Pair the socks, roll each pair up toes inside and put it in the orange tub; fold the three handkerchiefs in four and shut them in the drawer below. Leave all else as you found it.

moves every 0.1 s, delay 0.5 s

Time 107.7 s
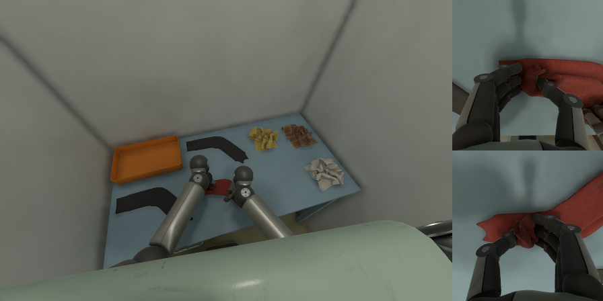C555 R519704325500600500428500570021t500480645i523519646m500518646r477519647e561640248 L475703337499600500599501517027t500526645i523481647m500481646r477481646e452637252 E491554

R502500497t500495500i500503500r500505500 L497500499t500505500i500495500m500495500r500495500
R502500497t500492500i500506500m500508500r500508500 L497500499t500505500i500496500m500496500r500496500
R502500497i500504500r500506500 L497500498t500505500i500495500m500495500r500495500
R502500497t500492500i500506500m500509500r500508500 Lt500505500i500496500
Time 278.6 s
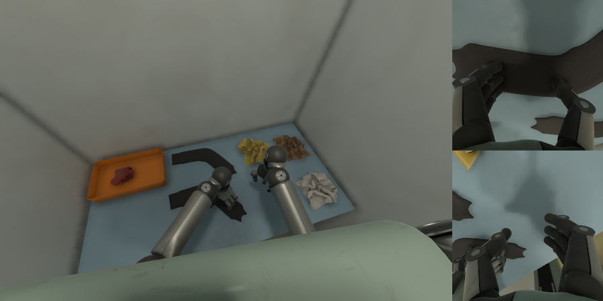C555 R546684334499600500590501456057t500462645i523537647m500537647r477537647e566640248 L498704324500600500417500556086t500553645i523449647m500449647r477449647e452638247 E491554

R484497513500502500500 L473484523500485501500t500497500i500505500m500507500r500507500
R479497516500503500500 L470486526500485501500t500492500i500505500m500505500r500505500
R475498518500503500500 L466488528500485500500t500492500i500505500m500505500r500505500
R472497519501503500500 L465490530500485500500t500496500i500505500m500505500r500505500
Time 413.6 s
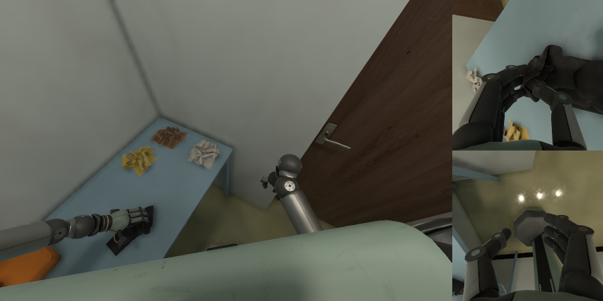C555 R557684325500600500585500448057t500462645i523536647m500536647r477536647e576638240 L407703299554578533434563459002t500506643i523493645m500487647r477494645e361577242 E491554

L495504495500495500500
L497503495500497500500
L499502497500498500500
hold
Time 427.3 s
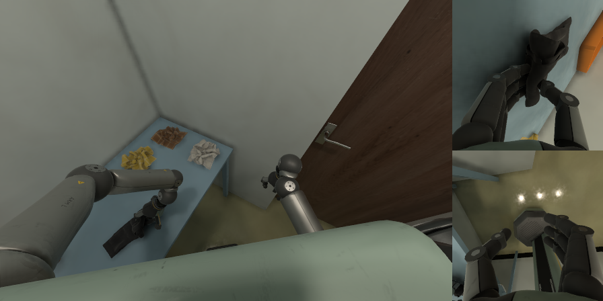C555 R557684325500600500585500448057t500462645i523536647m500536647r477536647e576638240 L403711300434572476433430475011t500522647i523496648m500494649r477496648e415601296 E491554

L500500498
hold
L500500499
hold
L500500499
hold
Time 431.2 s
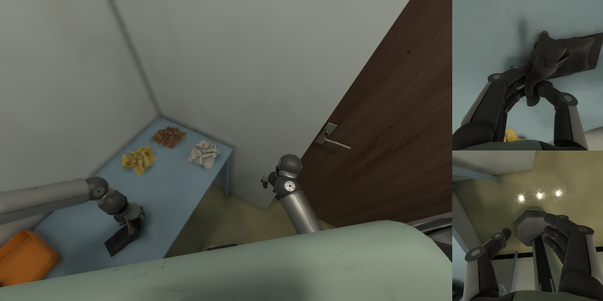C555 R557684325500600500585500448057t500462645i523536647m500536647r477536647e576638240 L399702297496600499413496450010t500519646i523497647m500491648r477497646e367576263 E491554

L494499494509494488500t500487495
L494499493509494489500
L494499493509494489500
L494499493509495489500
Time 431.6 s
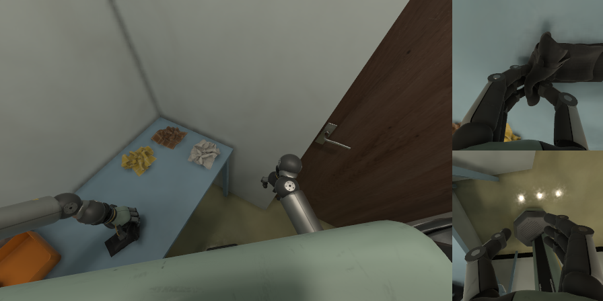C555 R557684325500600500585500448057t500462645i523536647m500536647r477536647e576638240 L397702295513599509418516446009t500518646i523497647m500491648r477497646e361572248 E491554

L494500492509494489500
L494500492509494489500
L494501492510493489500
L494503492511492490500
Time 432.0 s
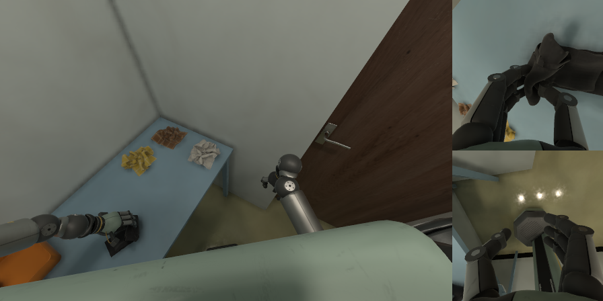C555 R557684325500600500585500448057t500462645i523536647m500536647r477536647e576638240 L395701293528593524427537442009t500518645i523497647m500491648r477497646e359570237 E491554

L494504491511492491500
L493506490510492492500
L493507491510492492500
L493507490509492493500e509527502
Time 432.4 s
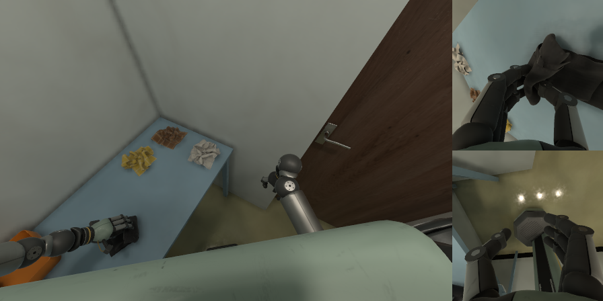C555 R557684325500600500585500448057t500462645i523536647m500536647r477536647e576638240 L392701291540583539440556442009t500517645i523497647m500491648r477497646e359571232 E491554

L495506491506492496500
L496506493502493499500
L497505493500494500500
L497504495501496500500
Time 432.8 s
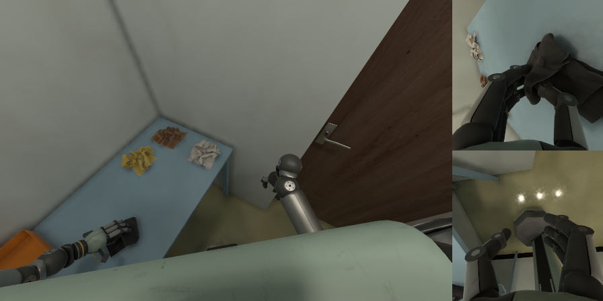C555 R557684325500600500585500448057t500462645i523536647m500536647r477536647e576638240 L389703288545570556456572446009t500517645i523497647m500491648r477498646e360577230 E491554

L499502497
L501500498500499500500
L500499499
hold
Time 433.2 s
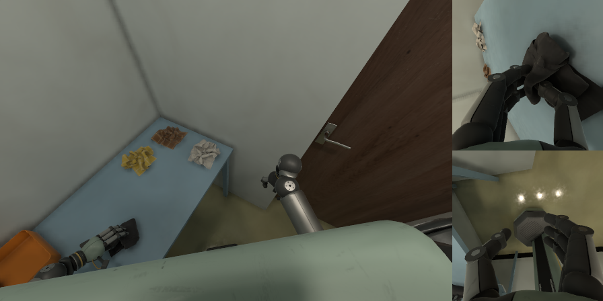C555 R557684325500600500585500448057t500462645i523536647m500536647r477536647e576638240 L386706284543562566467579448009t500517645i523497647m500491648r477498646e364586230 E491554

hold
hold
hold
hold
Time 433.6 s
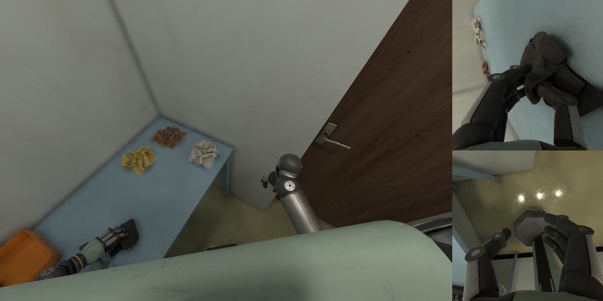C555 R557684325500600500585500448057t500462645i523536647m500536647r477536647e576638241 L385707283541561568469579447009t500517645i523497647m500491648r477498646e364588229 E491554

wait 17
L501500500496500503500
L501501500492500506500
L501500500490501507500
L501500499489501507500i500507497r500504498
L500500499487500508500t500489497i500504498m500508497r500501499
L500499499485500509500t500493498i500497499m500502498r500496500
L500498498485500509500t500497499i500491499m500496498r500490500
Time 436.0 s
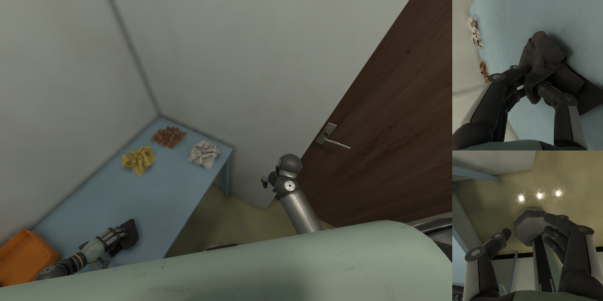C555 R557684325500600500585500448057t500462645i523536647m500536647r477536647e576638241 L385708283539565565467576444009t500517645i523497647m500491648r477498646e364586230 E491554

L500498497485500509500t500494499i500494499m500499498r500493500
L500499497486500508500t500497499i500492499m500497498r500490500
L501499498486500508500t500497499i500494499
L500499497487500508500t500501499i500492499m500496499r500490500
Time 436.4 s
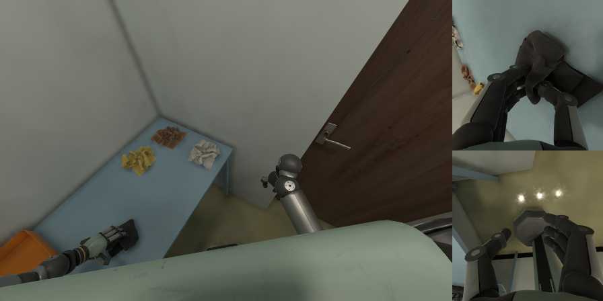C555 R557684325500600500585500448057t500462645i523536647m500536647r477536647e576638240 L384708283531579553459561432009t500518646i523496647m500491648r477497646e360577230 E491554

L500499497489500507500t500500499i500495500m500499499r500494500
L499499496491500505500t500504499i500493500m500496499r500496500
L499498496492500505500r500500501
L499496496493500505500t500508499i500493500m500494500r500497500
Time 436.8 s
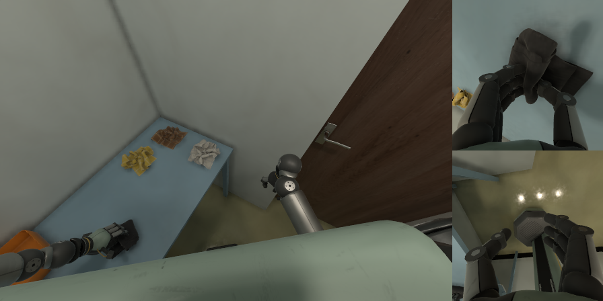C555 R557684325500600500585500448057t500462645i523536647m500536647r477536647e576638240 L384708282521591536453542422013t500516646i523488647m500486647r477489646e359571230 E491554

L501492499493500504500t500509500i500491500m500492500r500494500
L504486503491500505500t500509500i500489500m500490500r500492500
L507480508489500506500t500503500i500498500m500496500r500497500
L509479512487500508500t500502500i500502500m500500501r500498500e504502530
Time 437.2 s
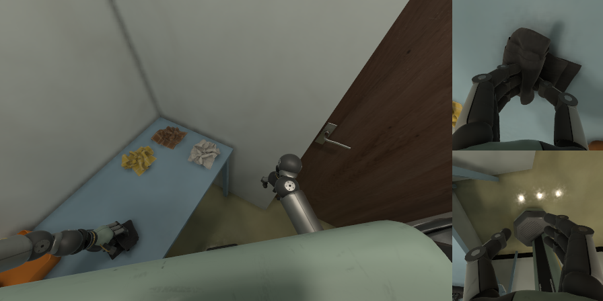C555 R557684325500600500585500448057t500462645i523536647m500536647r477536647e576638240 L383708280511598519450522416020t500518645i523479646m500480646r477480646e359571233 E491554

L510481514488500508500i500505501m500503501e506503536
L507487510492500505500e505503525
L503495503
Li500501500
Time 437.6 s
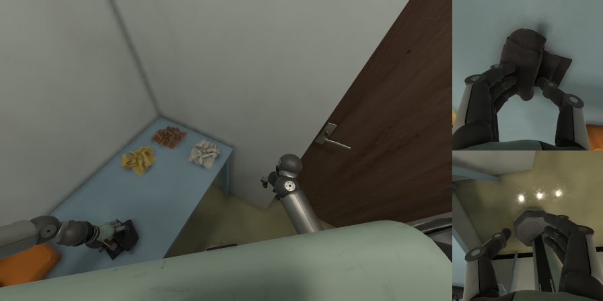C555 R557684325500600500585500448057t500462645i523536647m500536647r477536647e576638240 L383703280504600507449508415038t500527644i523469646m500471646r477475647e359570236 E491554

hold
hold
hold
L502499501
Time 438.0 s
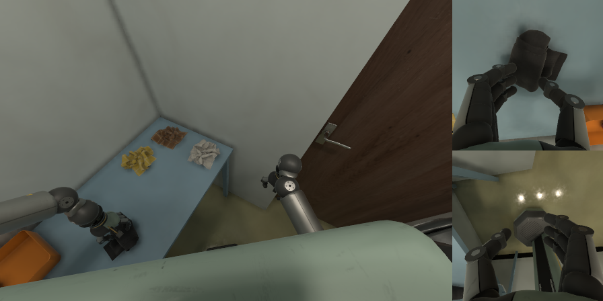C555 R557684325500600500585500448057t500462645i523536647m500536647r477536647e576638240 L386697284495600493449491415036t500527644i523473647m500473647r477474647e360571246 E491554

L502499501
hold
hold
hold
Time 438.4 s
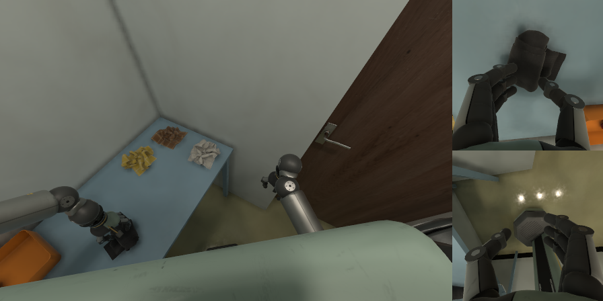C555 R557684325500600500585500448057t500462645i523536647m500536647r477536647e576638240 L386697285495600492449491415036t500527644i523474647m500474647r477474647e361571247 E491554

L504500500498502502500t500502501i500498500m500498500r500498500
L506501502496504503500t500506501i500495500m500495500r500495500
L508503505495505505500t500507500i500493500m500493500r500493500
L510504505493507506500t500506500
L510506505491508507500
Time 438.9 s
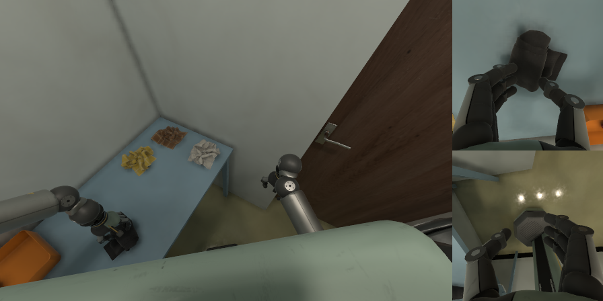C555 R557684325500600500585500448057t500462645i523536647m500536647r477536647e576638240 L386697285495600492449491415036t500527644i523474647m500474647r477474647e361571247 E491554

L510507504491509508500
L509508503491509508500
L507509502491508508500
L505509502491507507500
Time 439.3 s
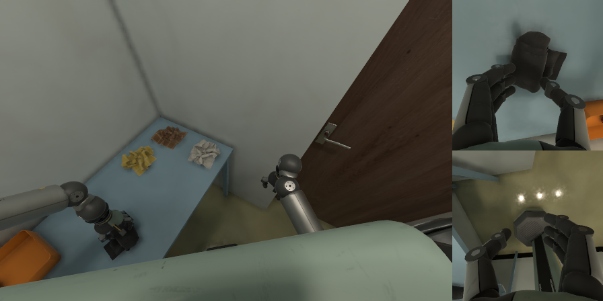C555 R557684325500600500585500448057t500462645i523536647m500536647r477536647e576638240 L388698286491599488445485418044t500531645i523470647m500470647r477470647e363573254 E491554

L504510501492507506500
L503511500495504505500
L501510499498501503500
L500507498
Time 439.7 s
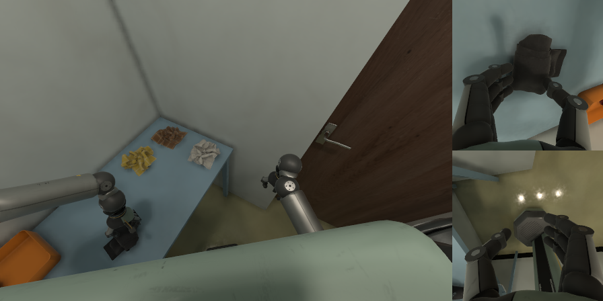C555 R557684325500600500585500448057t500462645i523536647m500536647r477536647e576638240 L391701288478595477437468429050t500534645i523467647m500467647r477467647e371580268 E491554

L500505499
L501503499500500500500
hold
hold
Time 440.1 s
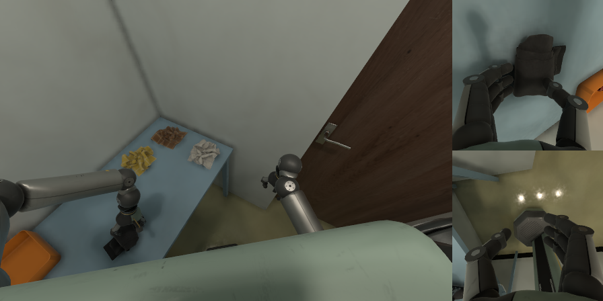C555 R557684325500600500585500448057t500462645i523536647m500536647r477536647e576638240 L392706288467589469435454439050t500535645i523467647m500467647r477467647e381587279 E491554

hold
hold
hold
L500499499
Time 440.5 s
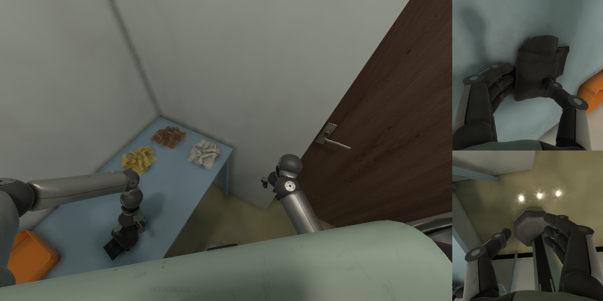C555 R557684325500600500585500448057t500462645i523536647m500536647r477536647e576638240 L392709288466588468435453440050t500535645i523467647m500467647r477467647e383589280 E491554

L499499499
hold
hold
hold
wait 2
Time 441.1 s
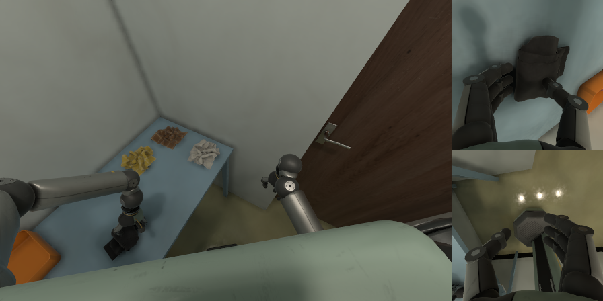C555 R557684325500600500585500448057t500462645i523536647m500536647r477536647e576638240 L392709288466588468435453440050t500535645i523467647m500467647r477467647e383589280 E491554

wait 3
L501500499
L501501499t500496500i500504500m500504500r500503500
L501502499t500497500i500502500m500502500r500501500
Lt500494499i500503500m500503500r500503500
L500501498t500490498i500505499m500505499r500505499
L500501498499500501500t500491498
L500500498498500502500t500491498i500506499m500505499r500506499
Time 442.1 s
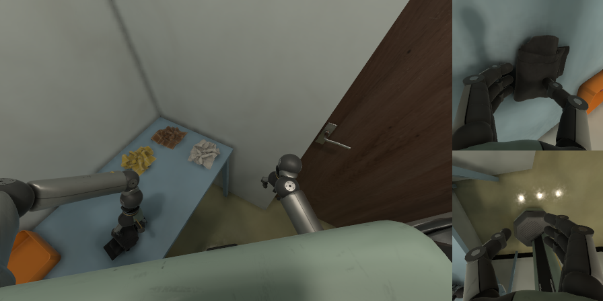C555 R557684325500600500585500448057t500462645i523536647m500536647r477536647e576638240 L392709288466588468435453440050t500535645i523467647m500467647r477467647e383589279 E491554

L501500499497500503500t500492499i500505500m500505500r500505500
L500500499497500503500i500505500m500505500r500505500
L501501500496500504500t500494499i500504500m500504500r500504500
L501501500495500505500t500494499i500504499m500505499r500504500
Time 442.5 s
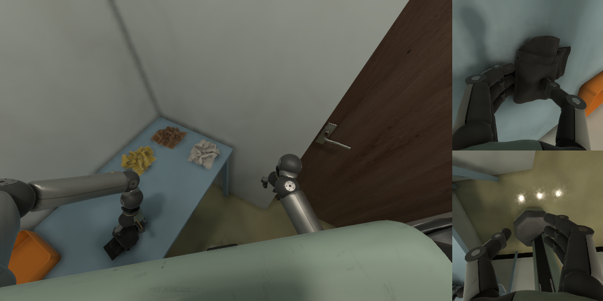C555 R557684325500600500585500448057t500462645i523536647m500536647r477536647e576638240 L392710288466588468436453440039t500528644i523471646m500471646r477471646e383589279 E491554

L501501499495500506500i500504500r500504500
L501501499494500508500t500495499m500504500r500504500
L501501499492500509500t500495499i500503500m500504500
L502501499490500511500t500495499i500503500r500503500
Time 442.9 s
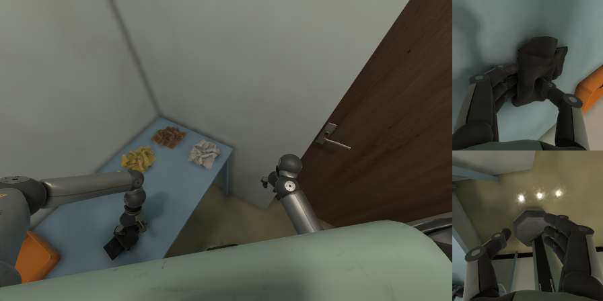C555 R557684325500600500585500448057t500462645i523536647m500536647r477536647e576638240 L391710288462585464438448442027t500521643i523477646m500477646r477477646e386591282 E491554

L501501498491500509500t500495499i500503499m500503500r500502500
L501501498495501505500i500503500m500502500r500502500
L499501498t500496499i500502500m500502500
Lt500496499i500502500r500501500
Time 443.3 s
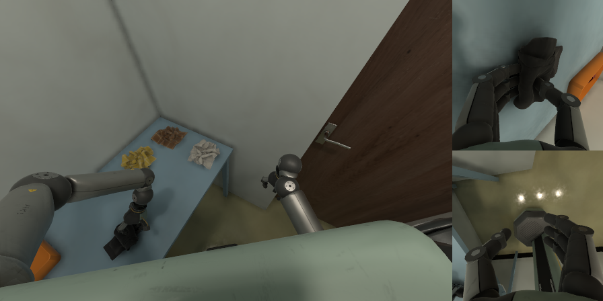C555 R557684325500600500585500448057t500462645i523536647m500536647r477536647e576638240 L392710288454577457444437447019t500518643i523481646m500481645r477481645e395596287 E491554

Lt500495499i500502500m500502500r500501500
hold
Lm500502500r500501500
Li500502500e504499502
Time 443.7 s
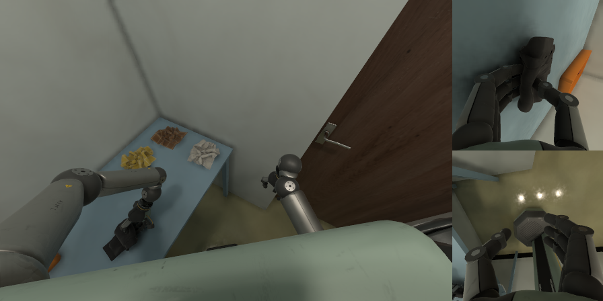C555 R557684325500600500585500448057t500462645i523536647m500536647r477536647e575638239 L392710288446568450450427454013t500515642i523484645m500484645r477485645e408601292 E491554

Lt500495499m500503500r500502500
Li500502499
Li500502499m500503499
Lt500494498i500503499m500504499r500502500
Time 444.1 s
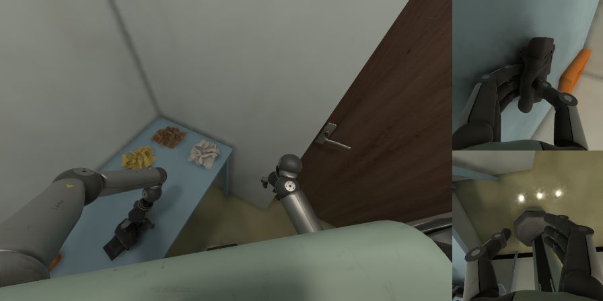C555 R557684325500600500585500448057t500462645i523536647m500536647r477536647e576638240 L392710288446568450450426454010t500514643i523486645m500485645r477486645e409601293 E491554

hold
L500499499501500499500
L499497498503500497500
L498496498506499494500
L498494498508499491500
L499492498509499490500
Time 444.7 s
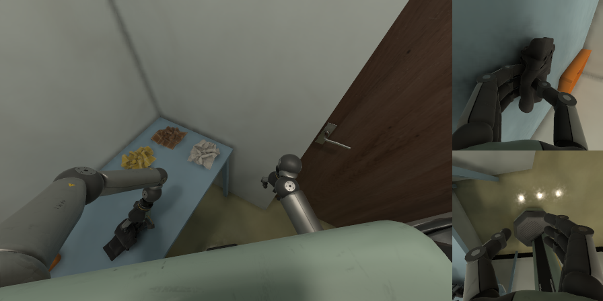C555 R557684325500600500585500448057t500462645i523536647m500536647r477536647e576638240 L392710288446568450450426454009t500513643i523487645m500486646r477487645e409601293 E491554

L499491499511499489500
L499492499512499488500r500502499
L499492499511499488500
L499492498511499488500
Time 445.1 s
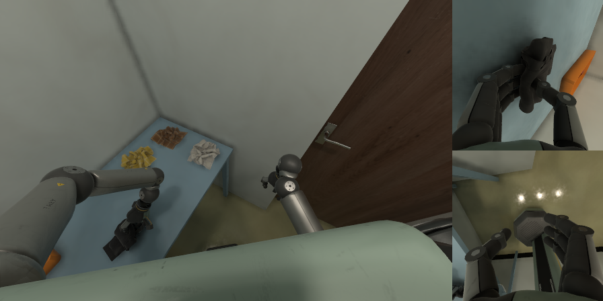C555 R557684325500600500585500448057t500462645i523536647m500536647r477536647e576638239 L392709288449572453447431451009t500513643i523488645m500486646r477488645e403597292 E491554

L499492498511499488500i500503500
L498493497511499488500
L498493497512499488500
L498493496512499489500t500495498m500505498r500502500
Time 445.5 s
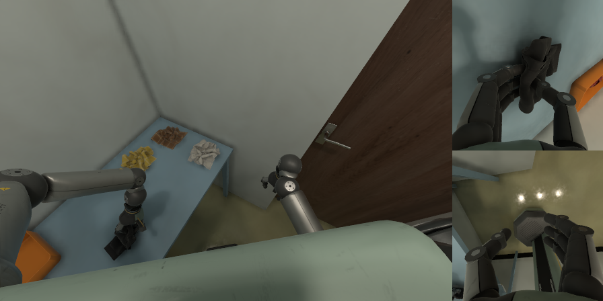C555 R557684325500600500585500448057t500462645i523536647m500536647r477536647e576638240 L392707288461584463439446442009t500512643i523488645m500485646r477488645e385587283 E491554

L497493495511499489500
L497493495511499488500
L497494495512499488500
L497496494512499489500
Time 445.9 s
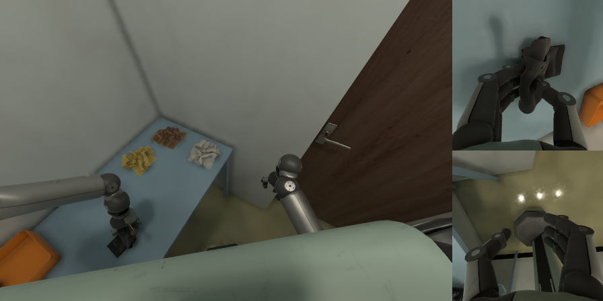C555 R557684325500600500585500448057t500462645i523536647m500536647r477536647e576638240 L392704288478595478432468434009t500512643i523488646m500485646r477488645e371579269 E491554

L497497494512499489500
L497497494512499488500
L496498493512498488500t500495499
L495499493512498489500
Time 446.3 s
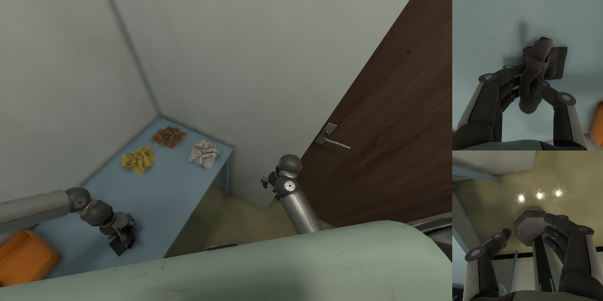C555 R557684325500600500585500448057t500462645i523536647m500536647r477536647e576638240 L391701286497600496430495429009t500512643i523488646m500485646r477489646e362572251 E491554

L495499492512498489500i500503499
L495500492512498489500t500495498m500506498r500502499
L494500491512498489500
L493500490512498490500t500495498m500507498
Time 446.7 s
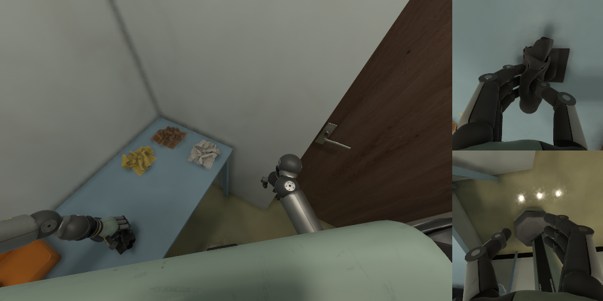C555 R557684325500600500585500448057t500462645i523536647m500536647r477536647e576638240 L389700285514598515432520429008t500512643i523488646m500485646r477489646e358568235 E491554

L493500489512498490500
L493501489513498489500
L492504487513498490500
L491507486512497490500
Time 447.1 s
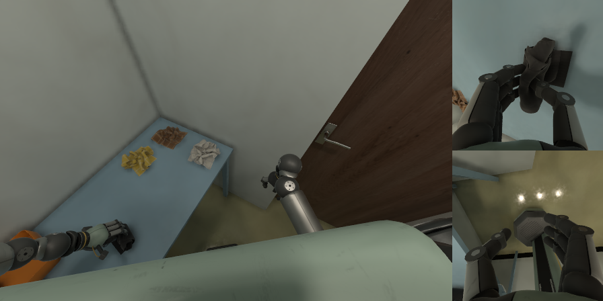C555 R557684325500600500585500448057t500462645i523536647m500536647r477536647e576638240 L387700282529590532440543433008t500511643i523488646m500485647r477489646e358566227 E491554

L491508486511497491500
L493508487509498494500
L495507489505498497500
L496506492
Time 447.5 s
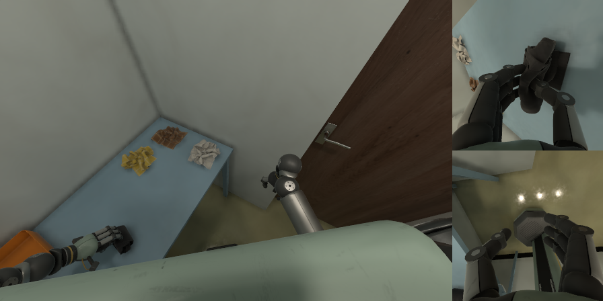C555 R557684325500600500585500448057t500462645i523536647m500536647r477536647e576638240 L384700278542577548450564441008t500511643i523488646m500485647r477489645e359569226 E491554

L497504495
L499502497
L500501498
hold
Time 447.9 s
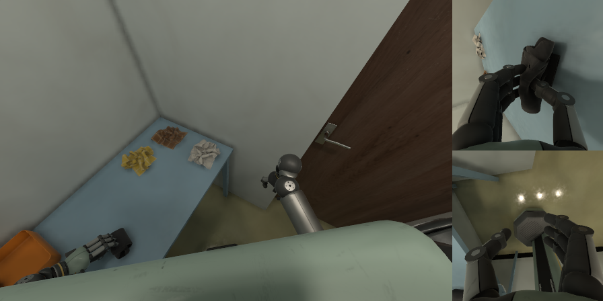C555 R557684325500600500585500448057t500462645i523536647m500536647r477536647e576638240 L380704272549563560461578451008t500511643i523488646m500485647r477489645e363583228 E491554

hold
hold
hold
hold
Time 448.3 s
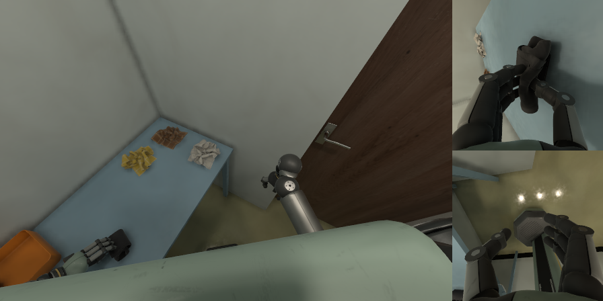C555 R557684325500600500585500448057t500462645i523536647m500536647r477536647e576638241 L378706270549562562462579451008t500511643i523488646m500485647r477489645e364588227 E491554

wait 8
L502499500
L503500501
L503500503
L504500504
L504499504
L504499503
L504500503
L504500503
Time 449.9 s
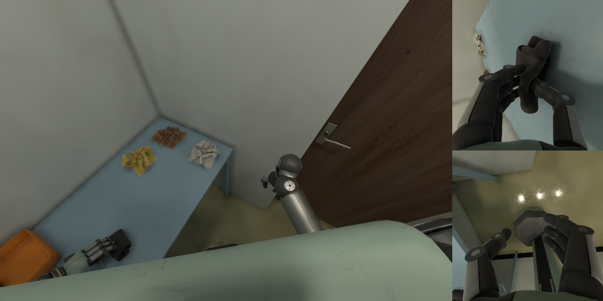C555 R557684325500600500585500448057t500462645i523536647m500536647r477536647e576638241 L378706270549562562462579451008t500511643i523488646m500485647r477489645e364588227 E491554

L503499503
L502499502499499501500
L501497502494499505500
L501496501489500509500
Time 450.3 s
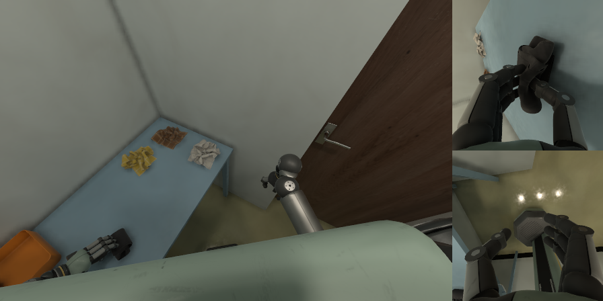C555 R557684325500600500585500448057t500462645i523536647m500536647r477536647e576638241 L380706272549562562462579451008t500511643i523488646m500485647r477489645e364588228 E491554

L502495499486500511500t500498499i500502499m500505498r500501500
L502496498485500512500t500503501i500498500m500502499r500498501e492470489
L500497497485501512500t500508502i500494501m500497500r500493501e495477489
L500498496485501511500t500506502i500496501m500499500r500496501
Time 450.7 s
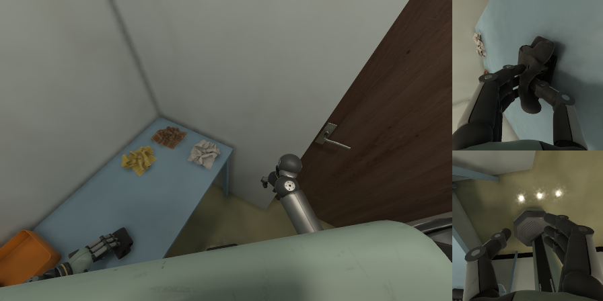C555 R557684325500600500585500448057t500462645i523536647m500536647r477536647e576638241 L381707274548562562462579451008t500511643i523488646m500485647r477489645e364587228 E491554

L500498498486500510500t500508502i500493501m500496500r500494501
L499499497487500510500t500504501i500498500m500499500r500498500
L499499497488500509500t500505500i500496500m500495500r500495500
L499500497490500508500t500501500i500500499m500499500r500499500
